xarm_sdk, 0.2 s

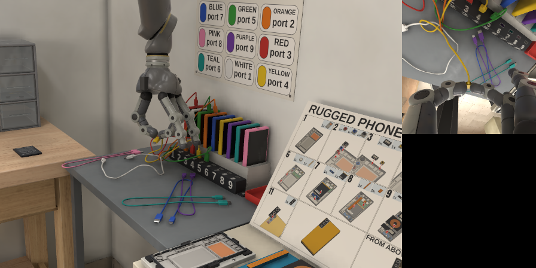R 598 -112 130, -12 -13 -98, 7 -99 12, 4, tips 0 -16 158, 30 94 177, 0 12 160, -30 95 176. Base. Camera -263 -810 473, 80 53 -29, 56 -83 4
arm.set_servo_cartesian([597.7, -111.8, 130.0, 173.1, 7.6, 3.0])
arm.set_gripper_position(25)
arm.move_thumb(0.0, -15.8, 157.9)
arm.move_index(30.3, 94.1, 176.5)
arm.move_middle(0.0, 11.9, 160.3)
arm.move_ring(-30.3, 94.6, 176.5)
base.move(0.0, 0.0, 0.0)

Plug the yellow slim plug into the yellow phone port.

arm.set_servo_cartesian([610.6, -119.0, 155.8, 174.1, -1.1, 0.6])
arm.set_gripper_position(0)
arm.move_thumb(0.0, -6.8, 152.9)
arm.move_index(30.3, 94.2, 176.4)
arm.move_middle(0.0, -2.1, 152.3)
arm.move_ring(-30.3, 94.5, 176.6)
